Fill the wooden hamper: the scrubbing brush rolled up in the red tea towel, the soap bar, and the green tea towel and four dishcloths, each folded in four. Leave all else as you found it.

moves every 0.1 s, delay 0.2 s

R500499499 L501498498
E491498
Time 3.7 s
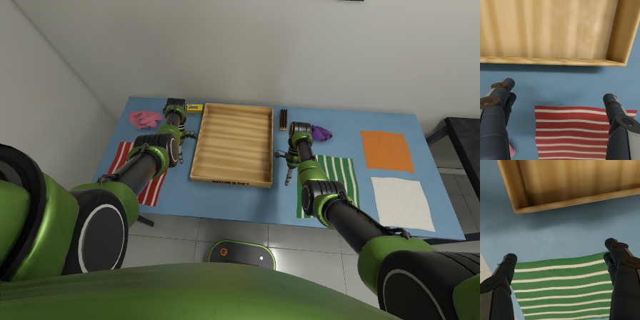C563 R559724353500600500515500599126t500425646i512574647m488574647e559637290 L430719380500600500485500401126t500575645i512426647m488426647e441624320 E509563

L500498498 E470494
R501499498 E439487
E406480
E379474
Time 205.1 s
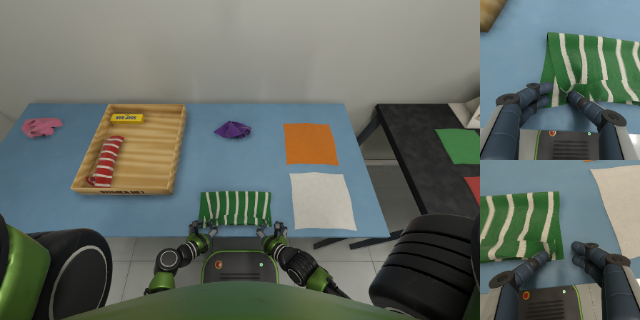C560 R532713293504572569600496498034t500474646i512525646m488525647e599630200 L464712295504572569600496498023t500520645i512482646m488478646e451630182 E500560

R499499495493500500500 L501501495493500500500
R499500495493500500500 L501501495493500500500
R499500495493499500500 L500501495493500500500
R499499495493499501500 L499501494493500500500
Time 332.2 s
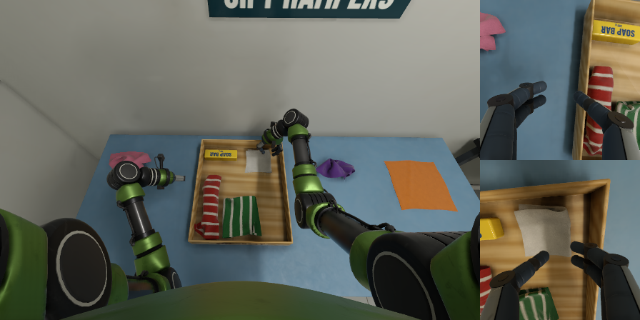C560 R534700376498600500600502500031t500475646i512524647m488524647e555643289 L431687335502593537600498500040t500529646i512472647m488472647e449654237 E500560

hold
hold
hold
hold
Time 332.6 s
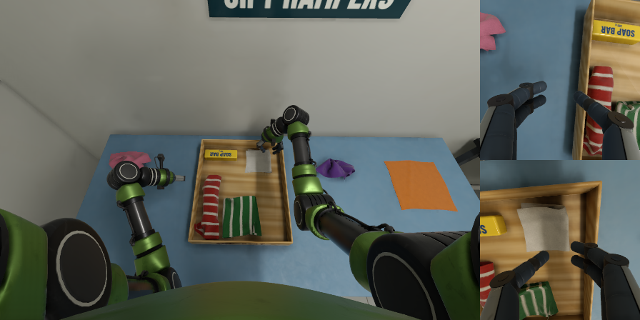C560 R534695375500600500600500500032t500475646i512524647m488524647e554643288 L431687335502593537600498500040t500529646i512472647m488472647e449654237 E500560

B500505500
B500513500
B501522499
B501530499
L495501500 B501538499
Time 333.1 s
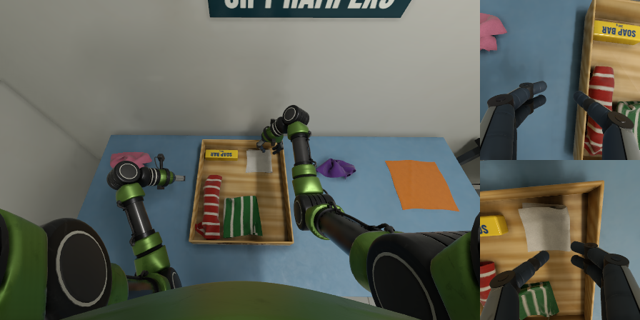C560 R533696375500600500600500500032t500475646i512524647m488524647e552643288 L430687335501593537600499500040t500529646i512472647m488472647e447654237 E500560

B502545500
B502551499
B502556499
B502560499
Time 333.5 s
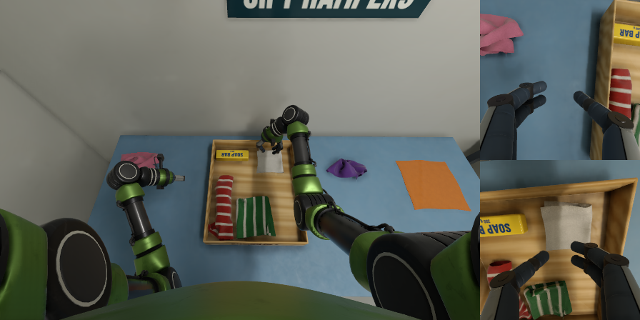C560 R533695375500600500600500500032t500475646i512524647m488524647e553643288 L430687335502593537600498500040t500529646i512472647m488472647e448654238 E500560

B502563499
B502565498
B502565498
B502564499
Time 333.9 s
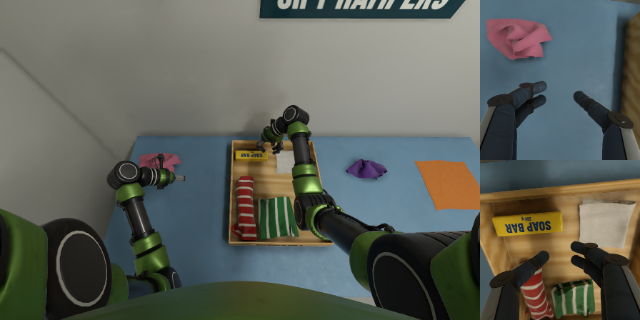C560 R533695375500600500600500500032t500475646i512524647m488524647e554643288 L431687335502593537600498500040t500529646i512472647m488472647e448654237 E500560

B502562499
B503558499
B502554499
B502548499
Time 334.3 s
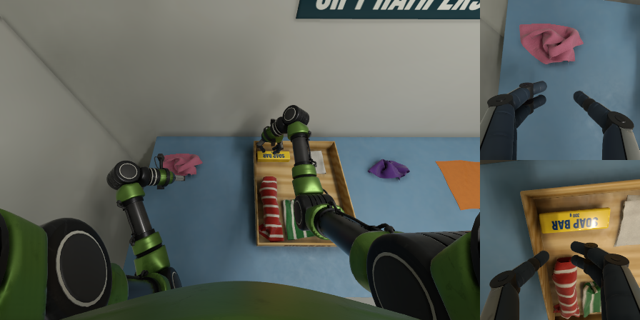C560 R534695375500600500600500500032t500475646i512524647m488524647e555643288 L431687335502593537600498500040t500529646i512472647m488472647e449654237 E500560

B501541499
B501534500
B501526500
B501517499
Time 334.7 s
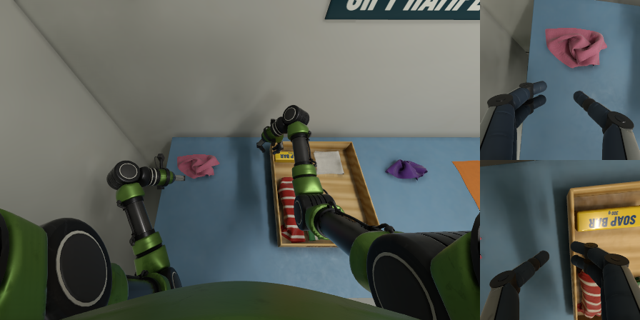C560 R534695375501600500600499500032t500475646i512524647m488524647e556643288 L432688335502593537600498499040t500529646i512472647m488472647e450654237 E500560

B500508499
hold
B500498500
B500492500
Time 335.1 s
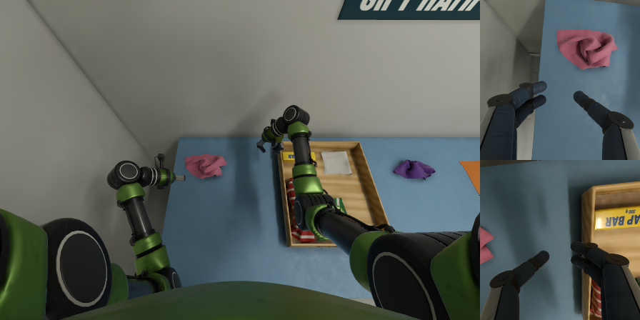C560 R535695375501600500600499500032t500475646i512524647m488524647e556643288 L432688335502593537600498499040t500529646i512472647m488472647e450654237 E500560

B500489500
hold
hold
hold
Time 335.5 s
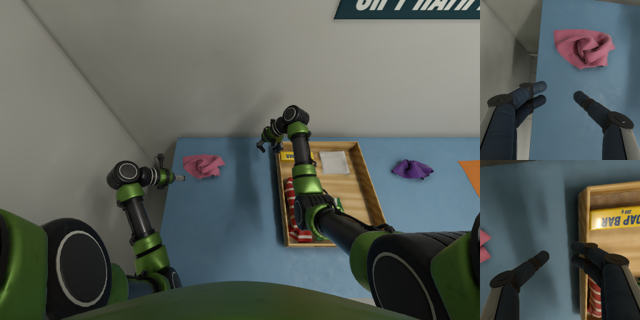C560 R534695375500600500600500500032t500475646i512524647m488524647e555643288 L431687335502593537600498499040t500529646i512472647m488472647e449654237 E500560

hold
hold
hold
hold
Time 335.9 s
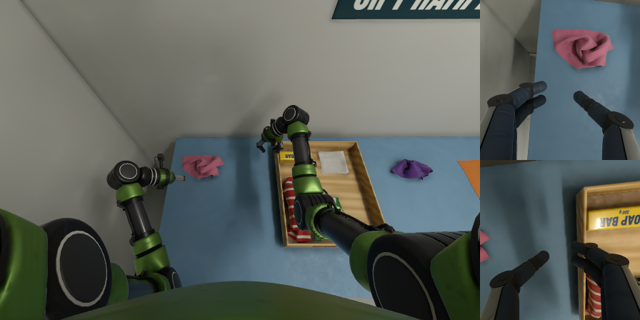C560 R534695375500600500600500500032t500475646i512524647m488524647e554643288 L431687335502593537600498500040t500529646i512472647m488472647e449654237 E500560

hold
hold
hold
hold
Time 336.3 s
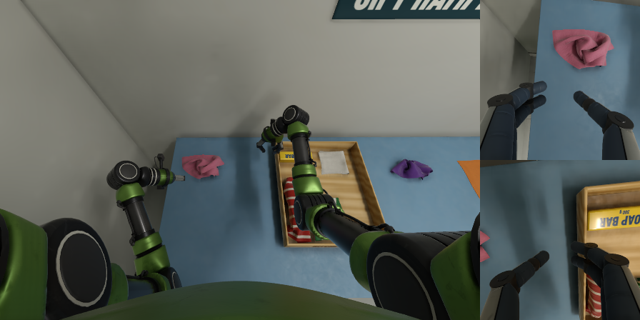C560 R534695375500600500600500500032t500475646i512524647m488524647e554643288 L431687335502593537600498500040t500529646i512472647m488472647e448654237 E500560

hold
hold
hold
hold
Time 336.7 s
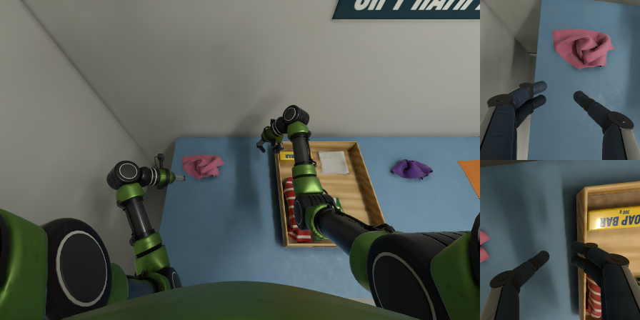C560 R534695375500600500600500500032t500475646i512524647m488524647e554643288 L431687335502593537600498500040t500529646i512472647m488472647e449654237 E500560

B500499500
B500497500
B500495500
B500495500
Rt500499500m500501500 B500501500
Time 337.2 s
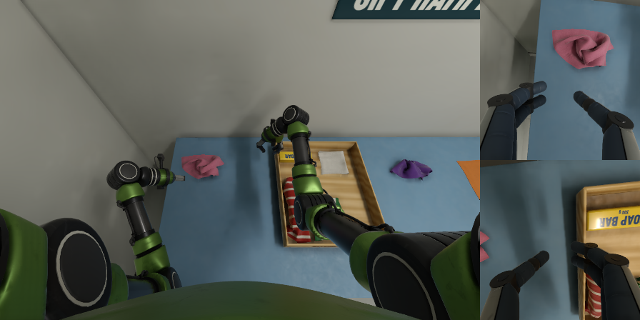C560 R534695375500600500600500500032t500475646i512524647m488524647e554643288 L431687335502593537600498500040t500529646i512472647m488472647e449654237 E500560

R491500499500501500500 L500501506499499500500
R477499500500503500500t500499500i500501500m500501500 L496503514497499500500
R467499500500505500500m500501500 L495505521495498499500
R468500500500505500500t500499500i500501500m500501500 L498504524495498500500
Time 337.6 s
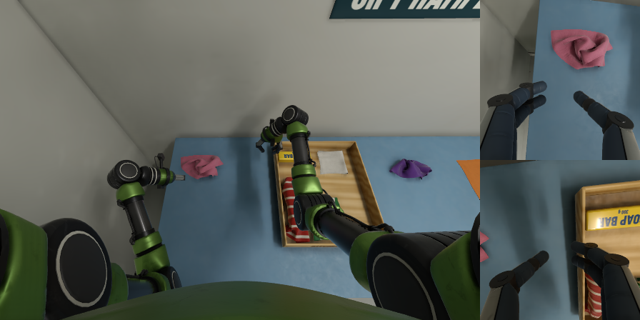C560 R531696375500600500600500499033t500474646i512524647m488524647e553643288 L431688336501593537600498500040t500529646i512472647m488472647e448654238 E500560

R469501500500505500500 L500504524495498500500
R469500500500505500500t500499500i500501500m500501500 L499503523495498500500
R468500500501506500500 L498503522495498500500
R467500500501506501500t500499500i500501500m500501500 L498504523495498500500t500501500i500499500
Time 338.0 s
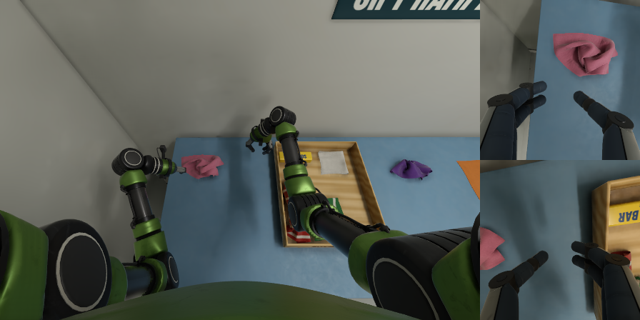C560 R520696375500600500600499493035t500474646i512525647m488525647e550643288 L430690344501595530600498503040t500529646i512472647m488472647e444654247 E500560

R467500500500505501500 L498504523495498500500
R467500500500505501500t500499500i500501500m500501500 L498504523495497500500
R468500500500505500500 L498504523495497500500
R468500500500505500500t500499500i500501500m500501500 L498504523495498500500
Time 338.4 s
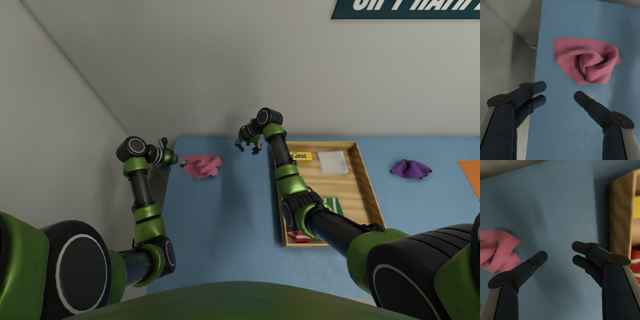C560 R508696376500600500599500486036t500473646i512526647m488526647e546643289 L429691353500597524600498505041t500530646i512472647m488472647e441653257 E500560

R468499500501505500500m500501500 L499504523496498500500
R468499500501505501500t500499500i500501500m500501500 L499504523496498500500
R468500500501505501500i500501500m500501500 L498504523495498500500
R468500500500505500500t500499500i500502500m500501500 L498503523495498500500m500499500
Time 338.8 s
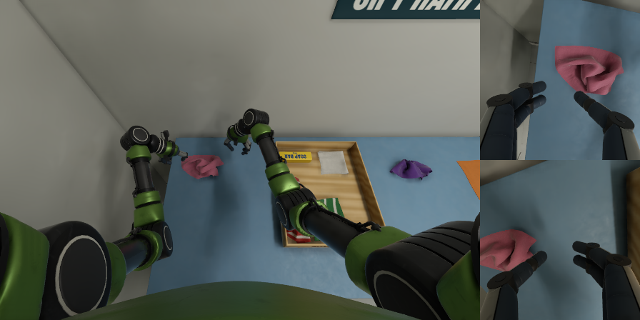C560 R496696376500600500598499480038t500472646i512527647m488527647e541641290 L428693362500598517600499509041t500530646i512471647m488472647e438651267 E500560

R468500500500505500500i500501500m500501500 L498503523495498500500
R468500500500505500500t500499500i500501500m500501500 L499504523496498500500
R468500500500505501500m500501500 L499504523496498500500
R469500500501505501500 L499503522495497500500
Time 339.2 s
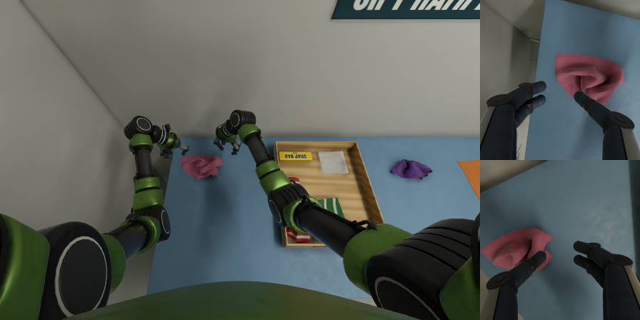C560 R484697376500600500596500473040t500471646i512528647m488528647e536639292 L427695370500599511599499511041t500530646i512471647m488471647e435647278 E500560

R478499499501504501500 L499502516
R489499499 L500500508
L501499501500500500500
R501499499500500500500
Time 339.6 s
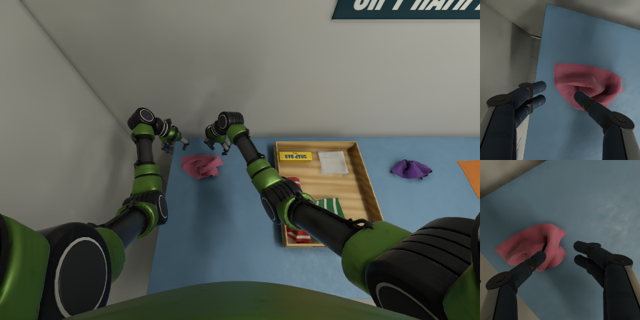C560 R474697376500600500595500468041t500470646i512529647m488529647e531636293 L427697377500600505599500514041t500530646i512471647m488471647e433642288 E500560

hold
hold
R501499499
hold
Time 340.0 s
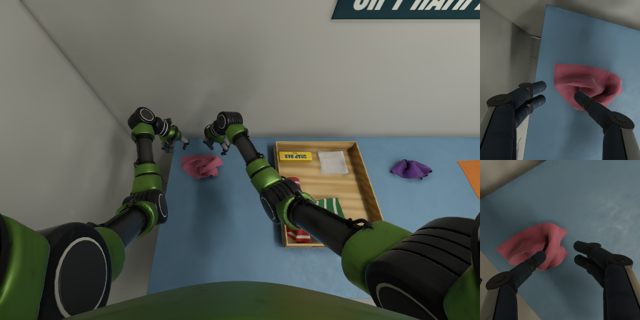C560 R474697377500600500595500468041t500470646i512529647m488529647e530636294 L427697378500600505599499514041t500530646i512471647m488471647e433642289 E500560

R501500498 L501500499
R501506498e500506501 L501506499e499506502
R501515499e500515501 L501515499e499515502
R501524499e499522502 L501523499e499522502
R501528500e499524502 L500528500e499524502
R501529499e499524502 L500529499e500524502
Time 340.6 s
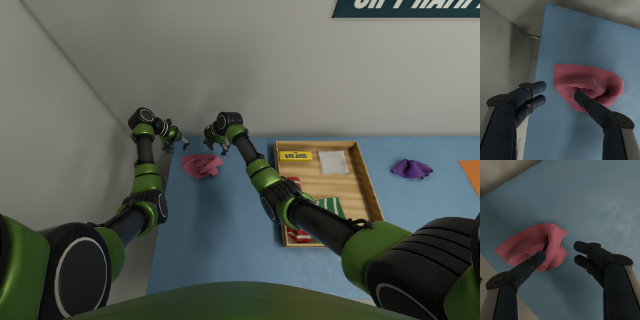C560 R474697376500600500595500468041t500470646i512529647m488529647e530636294 L427697378500600505599499514041t500530646i512471647m488471647e433642289 E500560

R501526499e500524501 L501526499e500524502
R501519498e500524501 L501518499e500524501
Re500516501 L501509499e500516502
L501502499
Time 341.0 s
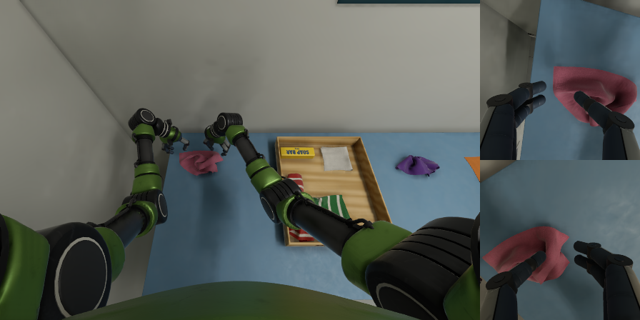C560 R474699376500600500595500468041t500470646i512529647m488529647e530636294 L427699378500600505599499514041t500530646i512471647m488471647e433642289 E500560

hold
hold
hold
R502509499500498500500 L501509502499500500500
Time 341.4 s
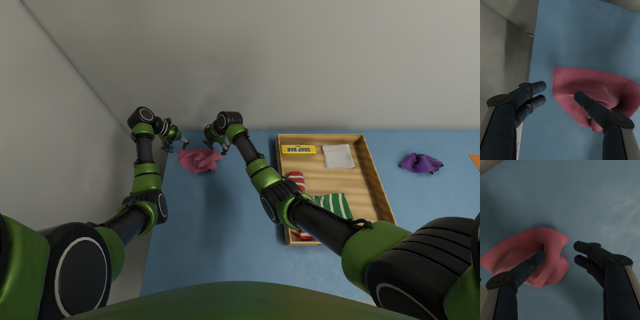C560 R474697376500600500595500468041t500470646i512529647m488529647e530636294 L427697378500600505599499514041t500530646i512471647m488471647e433642289 E500560

R502518499500496500500 L501518504498500500500
R502524498500494499500 L500522506498501501500
R502522498500494499500 L500521506498501501500
R502518498500494500500 L501518505498501501500
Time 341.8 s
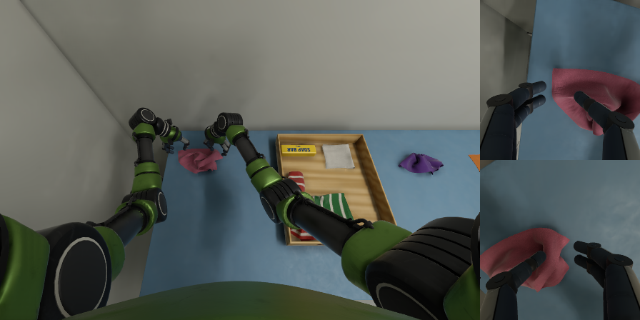C560 R474700376500600500595500470041t500470646i512529647m488529647e530636294 L427700379500600504599499514041t500530646i512471647m488471647e433641291 E500560

R502514499500494500500 L501515503498500500500
R501512499 L501511501498500500500
R501510499501498500500 L501508499
R501508498 L501507499
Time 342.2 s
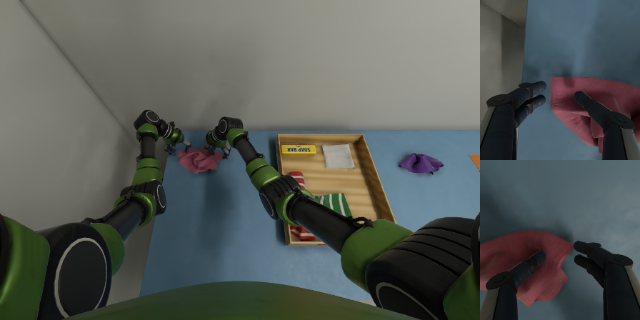C560 R474707376501600499597499477041t500470646i512529647m488529647e530634296 L427707381499600501599501513041t500530646i512471647m488471647e432638295 E500560

R501505498 L501506499
R501504498 L501504499
R501504499 L501503498
Rt500499500
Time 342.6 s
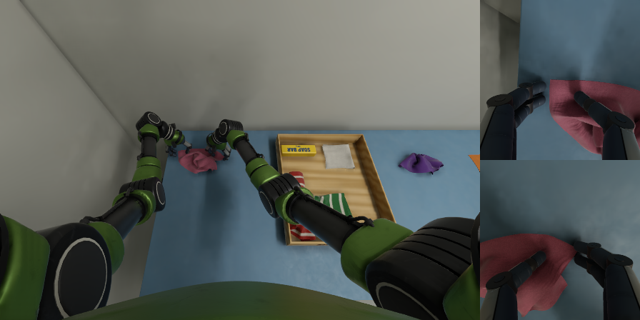C560 R474710376501600500598499479041t500470646i512529647m488529647e529633297 L427710381499600500599501513041t500530645i512471647m488471647e431637297 E500560

Rt500501500i500499500m500499500 L500503499500500501500i500501500m500501500
R501503499 L501503499t500496499i500503499m500503499
Rt500503499i500496499m500497499 Lt500498500i500503500m500503500
R500503499t500511498i500491498m500491498 L502503499t500494499i500505499m500505499
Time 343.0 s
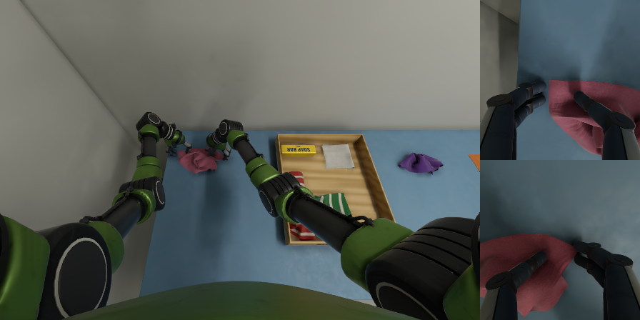C560 R474711377500600501598500479040t500471645i512528647m488529647e529633298 L427711382500600500599500513040t500529645i512472647m488472647e431636298 E500560

Rt500518495i500485496m500485496 L502502499t500499501i500502500m500502500
R499502498t500524491i500481494m500481494 L502502499t500497500i500503500m500503500
Rt500516494i500486496m500486496 L502502498t500490498i500508498m500508498
R499499499t500505500i500494500m500494500 L502502498t500482494i500514496m500515496
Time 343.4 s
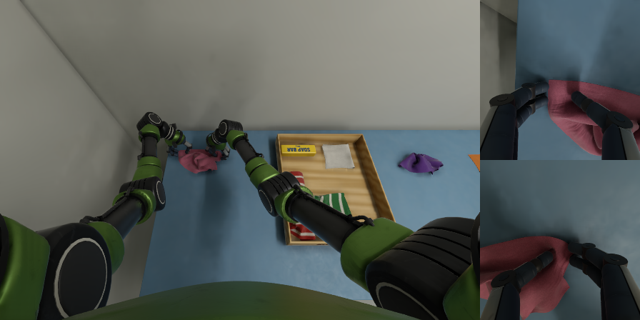C560 R474711377501600500598500479016t500485642i512517644m488518644e529633298 L427711382500600500599500513032t500525644i512476646m488475646e431636297 E500560

R499499500t500497504i500500502m500500502 L502502498t500477491i500519494m500519494
R499499500t500493505i500505503m500504503 L502500499t500484494m500514496
R499499499t500489505i500509503m500508503 L503499499t500494498i500507498m500507498
R499500499500500499500t500487504i500511503m500510503 L503499499500500501500t500501502i500501501m500501501
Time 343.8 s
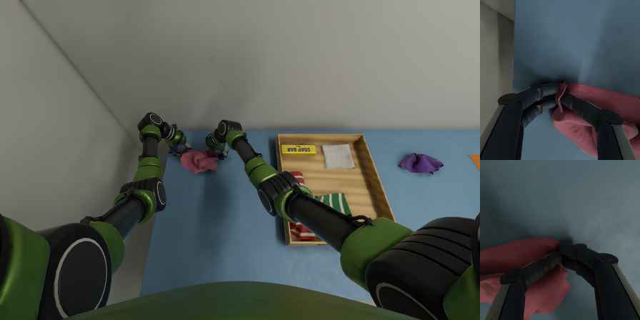C560 R473712376501600500598499479000t500493640i512508643m488510643e528632298 L428711381499600500599501513000t500506638i512491642m488491642e432637297 E500560

Rt500489503i500509503m500507502 L503499499t500508505i500495503m500495503
R500502499499500499500t500491503i500507502 Lt500514507i500490504m500490504
R500502498t500495503i500504502 L502500500500500501500i500492503m500491503
R499503498499500499500t500503500i500497500m500496499 L503501499t500510504i500493503m500492503
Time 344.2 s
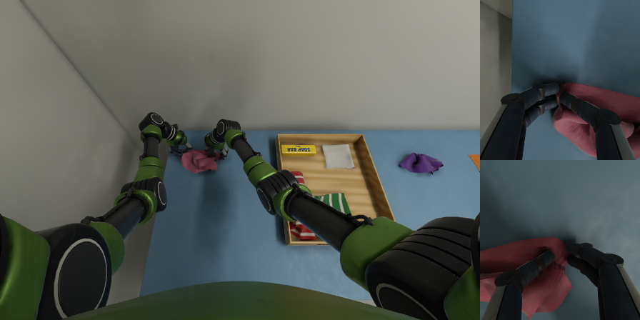C560 R472711377502600500598498479018t500483644i512517646m488518646e527631299 L429711381498600500599502513003t500510641i512489644m488490644e432637297 E500560

R499503498t500511496i500490497m500490497 Lt500505502i500497501m500497501
R499504499t500519491i500483494m500483494 L503503499500500501500t500499500i500502499m500503499
R500503499500500499500t500517493i500486495m500485495 L503503499t500494498i500507498m500507498
Rt500507498i500493498m500493498 Lt500491497i500509497m500509497
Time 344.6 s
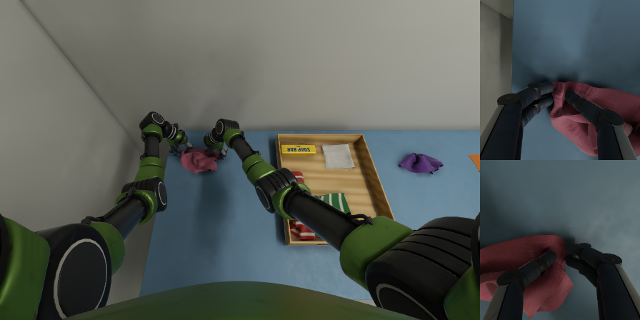C560 R472711377503600500598497479006t500489642i512512644m488513644e526630300 L429711382497600500599503513016t500516644i512483646m488482646e433637297 E500560

Rt500499502i500500501m500499501
Rt500497503i500502502m500500501 Lt500497499i500503499m500503499
Rt500495503i500503502m500502501 Lt500502501i500500501m500500501
Rt500494503i500503502m500502501 Lt500504503i500498502m500498502
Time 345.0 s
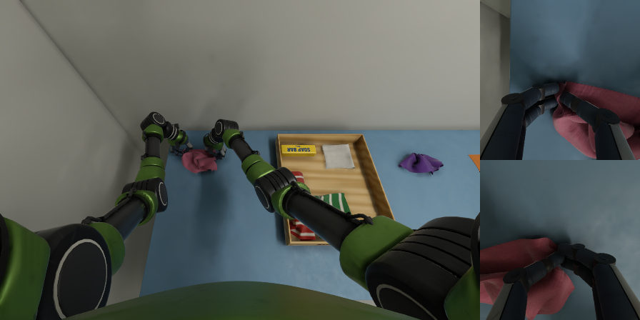C560 R471712377503600500598497479000t500497640i512506643m488507643e526630300 L429711382497600500599503513000t500508641i512491644m488490644e433637297 E500560

Rt500494503i500503502m500502501 Lt500504503i500497502
R501501499t500494503i500504502m500502501 Lt500504502
Ri500504502m500502501
Rt500494503i500504502m500503501 Lt500504502
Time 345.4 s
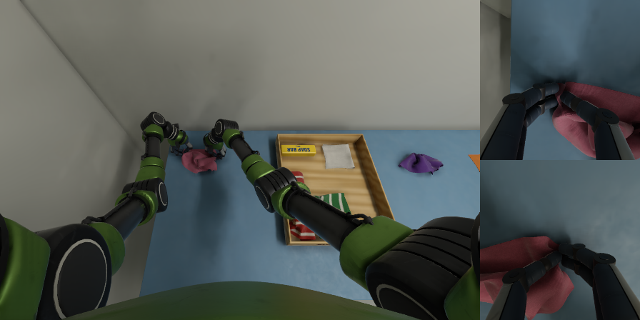C560 R471711377503600500598497479000t500494642i512507644m488509645e526630300 L429711382497600500599503513002t500509643i512490645m488490645e433637297 E500560

Ri500504502 Li500498501m500498501
hold
Rm500501501 Lt500504502
Rt500495502
R501499498t500495502i500504501m500501501 L502502498i500498501m500498501
R501495498t500495502 L503502498499500501500
R501491498t500492502i500507501m500505500 Lt500505502m500497501
R501488499t500496501i500503501m500502500 L504503498499500502500t500504502i500499501m500499501
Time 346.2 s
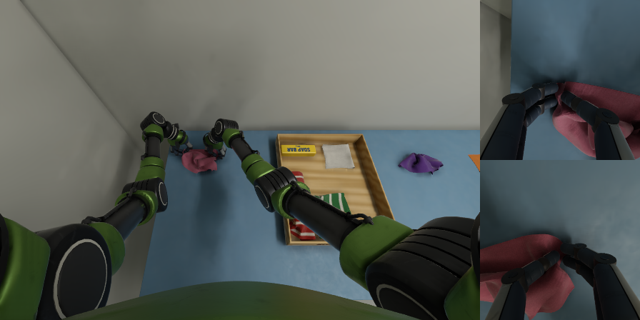C560 R471711377503600500598497479003t500490643i512510645m488512646e526630301 L429711382497600500599503513004t500510643i512489646m488489645e433637297 E500560

R502488499t500493501i500507501m500507501 Lt500502501i500501500
R502488499500499500500t500497500i500502500m500502500 L504503498500500502500t500498500i500503499m500503499
R502489500500498501500t500493500i500506500m500507500 L504504498500500502500t500494498i500507498m500507498
R502490500500497501500t500498500i500501500m500501500 L504504498500500502500t500494498i500507498
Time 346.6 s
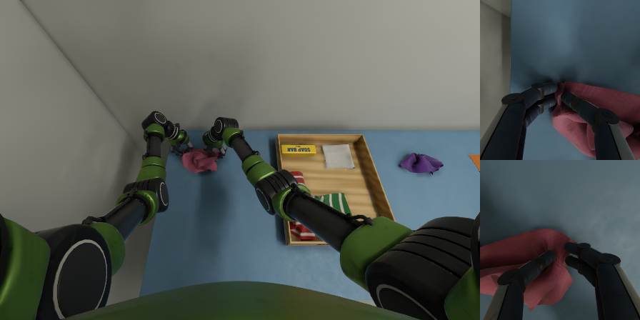C560 R471708377503600500598497479015t500483645i512516646m488515646e527631299 L430711382495600499599505513005t500510644i512488646m488488646e434637297 E500560

R502491499500497501500t500494500i500506500m500506500 Lm500506498
R502491499500498501500t500499500i500502500m500501500 L503503499500500501500t500496499i500505499
R503492500500498501500t500494500i500507500m500507500
R504492500500498501500t500499500i500501500m500501500 L504503499
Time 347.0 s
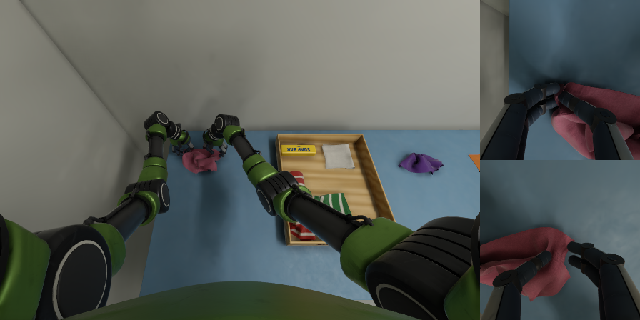C560 R472704377502600500598498482025t500478646i512520647m488520647e527632298 L431711382492600500599508513000t500506642i512491645m488492645e435638296 E500560

R504493500500498501500t500494500i500506500m500507500 Li500506498m500505498
R504493500500498501500t500499500i500501500m500501500
R504493500500497501500t500494500i500507500m500506500 L502503498
R505494500i500505500m500505500
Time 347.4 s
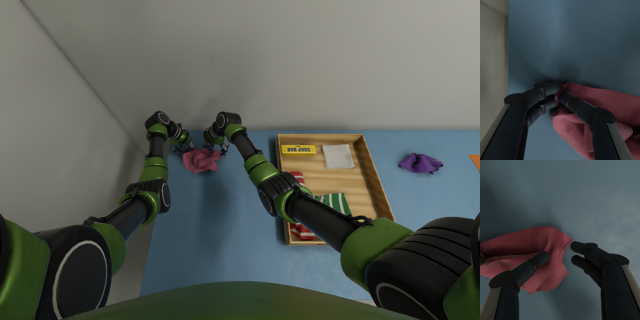C560 R473701377501600500599499485034t500474646i512524647m488525647e529633298 L431711382492600500599508513000t500505643i512491645m488492645e435638297 E500560

R504496499500498501500
hold
hold
hold
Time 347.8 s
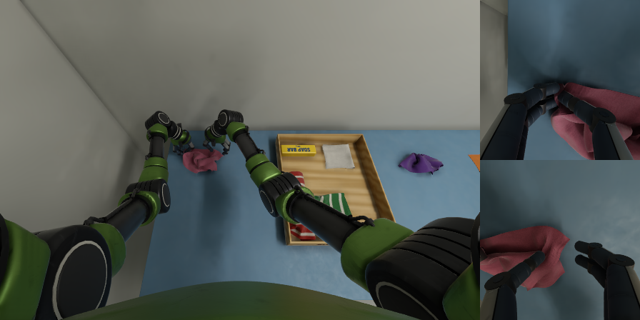C560 R474699377500600500599500488045t500468646i512530647m488530647e530633298 L431711382492600500599508513000t500505643i512491645m488492645e435638296 E500560

hold
hold
R502499500
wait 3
R500502500500508500500m500499500
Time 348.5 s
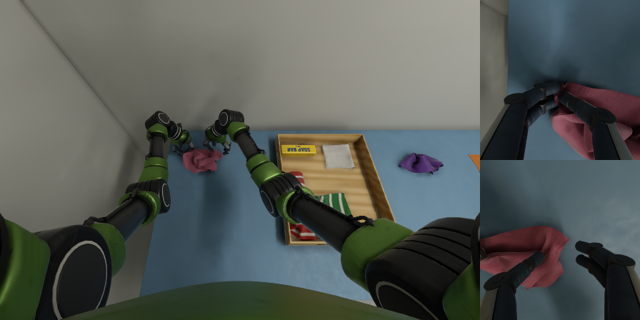C560 R474699377500600500599500488046t500468646i512531647m488531647e530633298 L431711382492600500599508513000t500505643i512491645m488492645e435638296 E500560

R500505500500515500500t500501500i500499500
R500508499500520500500
R500508499500521500500
R499508499500521500500t500501500m500499500
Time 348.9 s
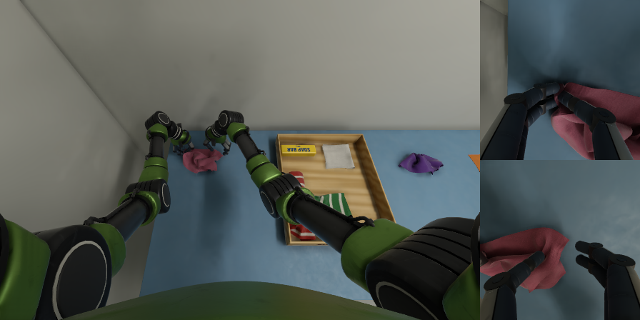C560 R474700377500600500598500480046t500468646i512531647m488531647e530634297 L431711382492600500599508513000t500505643i512491645m488492645e435638296 E500560

R499507499500521500500
R499508499500522499500t500501500i500499500m500499500
R500508499501522499500
R500508499501521500500t500501500i500499500m500499500
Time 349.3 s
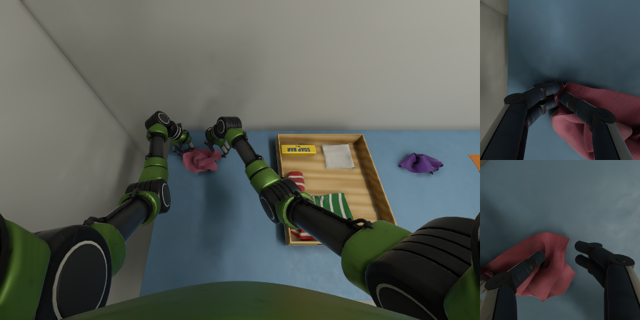C560 R474703377500600499589500455044t500469646i512530647m488530647e530636294 L431711382492600500599508513000t500505643i512491645m488492645e435638296 E500560

R500508499501520500500
R501508500500514500500
R501508499
R501507499
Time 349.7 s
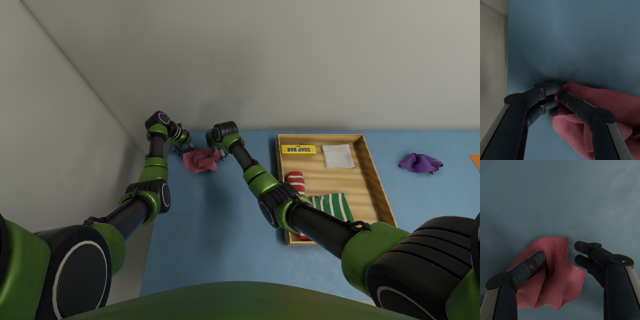C560 R474706377501600500574499432042t500470646i512529647m488529647e529637291 L431711382492600500599508513000t500505643i512491645m488492645e435638297 E500560

R501507499
R501507500
R501507500
hold
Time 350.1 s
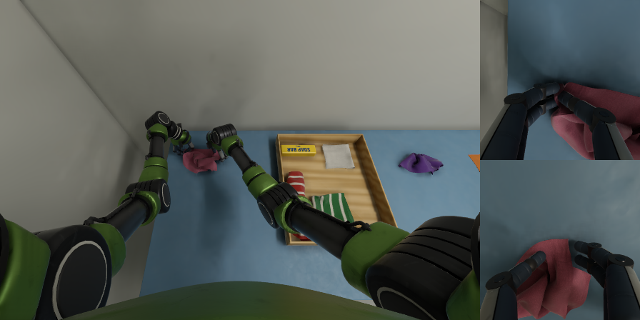C560 R474709377501600499569499428042t500470646i512529647m488529647e528637292 L431711382492600500599508513000t500505643i512491645m488492645e435638297 E500560

R501503499t500501500i500499500m500499500
R501503499t500504499i500497499m500496499
Rt500502500i500497500m500497500 L502503498499500500500
R500503499t500507499i500494499m500494499
